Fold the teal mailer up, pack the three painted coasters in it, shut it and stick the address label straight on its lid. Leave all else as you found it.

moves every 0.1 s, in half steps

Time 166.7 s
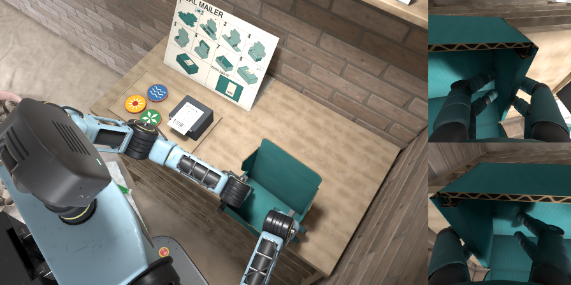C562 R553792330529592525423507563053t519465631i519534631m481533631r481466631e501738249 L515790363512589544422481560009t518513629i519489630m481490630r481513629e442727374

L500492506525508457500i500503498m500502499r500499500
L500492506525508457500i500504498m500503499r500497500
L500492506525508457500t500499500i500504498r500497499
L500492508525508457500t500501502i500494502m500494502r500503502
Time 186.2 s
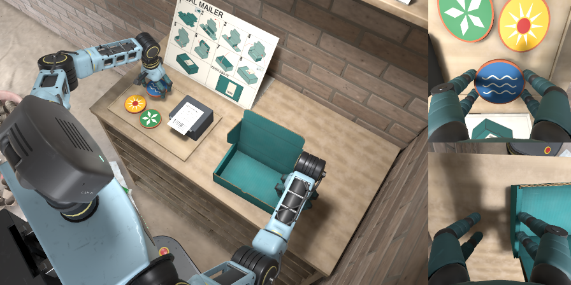C562 R557779350500600500417500556059t519462631i519538630m481538631r481462631e517723284 L441782461500600500419499559071t519543631i519456632m481457632r481543632e388703412

R500522498 L529364465
R500526496 L537362459
R504522496i500500501 L543362455498498500500
L545362453
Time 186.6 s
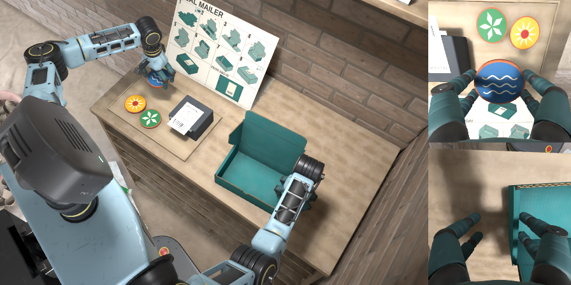C562 R558782350500600500417500556060t519462631i519538631m481539631r481462631e516723285 L447760454500600501419499559071t519543631i519456632m481457632r481543632e383695413

R500490496 L546368445
R498476496t500501500i500499500m500499500r500501500 L552380434
R496462492m500498500 L565410416
R494452486t500503500i500496500m500496500r500503500 L579442399
